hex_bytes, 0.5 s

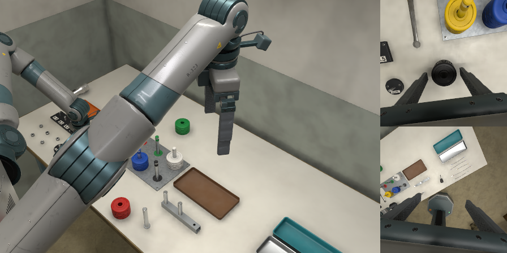R 57 540 620, 0 100 0, 16 0 -99, 128. L -423 1136 1108, -1 100 1, 73 1 -68, 92. Camera 1183, 0 66 76, 100 0 0

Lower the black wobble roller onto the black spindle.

8027FF7FF8008008000007FA7FB8AC7FC7F4802513
